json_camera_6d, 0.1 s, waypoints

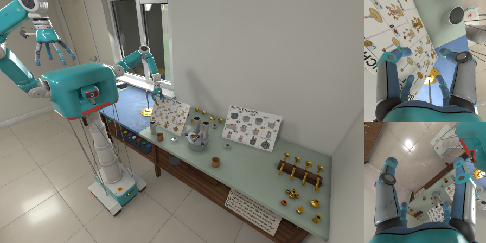R -568 -279 761, 0 83 55, 61 -44 66, 126, tips 0 -73 123, 72 0 123, 0 72 123, -72 0 123. L -220 -194 1550, 1 84 55, -33 52 -79, 76, tips 0 45 123, 44 0 123, 0 -45 123, -44 0 123. Base. Camera 970, 0 -84 -55
{"right": {"position": [-0.568, -0.279, 0.761], "rotation": [-0.794, -0.335, 0.507, 0.607, -0.439, 0.662], "gripper": 0.126, "thumb": [0.000, -0.073, 0.123], "index": [0.072, 0.000, 0.123], "middle": [0.000, 0.072, 0.123], "ring": [-0.072, 0.000, 0.123]}, "left": {"position": [-0.220, -0.194, 1.550], "rotation": [0.942, 0.175, -0.285, -0.334, 0.518, -0.787], "gripper": 0.076, "thumb": [0.000, 0.045, 0.123], "index": [0.044, 0.000, 0.123], "middle": [0.000, -0.045, 0.123], "ring": [-0.044, 0.000, 0.123]}, "base": [0.000, 0.000, 0.000]}

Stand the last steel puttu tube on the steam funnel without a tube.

{"right": {"position": [-0.570, -0.280, 0.762], "rotation": [-0.795, -0.332, 0.508, 0.607, -0.439, 0.663], "gripper": 0.126, "thumb": [0.000, -0.073, 0.123], "index": [0.072, 0.000, 0.123], "middle": [0.000, 0.072, 0.123], "ring": [-0.072, 0.000, 0.123]}, "left": {"position": [-0.238, -0.141, 1.527], "rotation": [0.942, 0.174, -0.287, -0.335, 0.516, -0.788], "gripper": 0.076, "thumb": [0.000, 0.045, 0.123], "index": [0.044, 0.000, 0.123], "middle": [0.000, -0.046, 0.123], "ring": [-0.044, 0.000, 0.123]}, "base": [0.000, 0.000, -0.001]}
